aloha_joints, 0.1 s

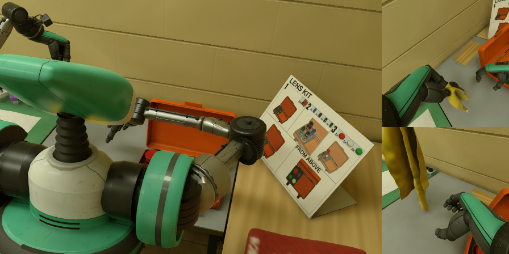R joints 97 30 -95 111 53 -50 92, 479 108 132, -12 48 -87, 97 23 0, 59, tips 15 10 125, 21 84 125, 4 84 125, -13 85 122, -28 87 109. L joints 77 54 -28 95 83 -99 19, 527 267 322, -17 -22 -96, -94 31 10, 0, tips 14 -41 125, 21 -50 125, 5 -47 125, -13 -47 122, -27 -49 109. Torso joints 207. Base. Camera -478 -336 950, 78 14 -60, 21 -98 5
[1.346, 0.937, -0.488, 1.663, 1.454, -1.736, 0.337, 0.00, 0.014, -0.041, 0.125, 0.021, -0.050, 0.125, 0.005, -0.047, 0.125, -0.013, -0.047, 0.122, -0.027, -0.049, 0.109, 1.686, 0.525, -1.652, 1.940, 0.923, -0.865, 1.600, 0.62, 0.015, 0.010, 0.125, 0.021, 0.084, 0.125, 0.004, 0.084, 0.125, -0.013, 0.085, 0.122, -0.028, 0.087, 0.109, 0.207, 0.000, 0.000, 0.000]

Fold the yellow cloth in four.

[1.346, 0.937, -0.488, 1.663, 1.454, -1.736, 0.337, 0.00, 0.020, -0.081, 0.101, 0.018, -0.026, 0.113, 0.005, -0.036, 0.119, -0.013, -0.047, 0.122, -0.027, -0.050, 0.109, 1.686, 0.525, -1.652, 1.940, 0.922, -0.865, 1.600, 0.62, 0.015, 0.010, 0.125, 0.021, 0.084, 0.125, 0.004, 0.084, 0.125, -0.013, 0.084, 0.122, -0.028, 0.087, 0.109, 0.207, 0.000, 0.000, 0.000]
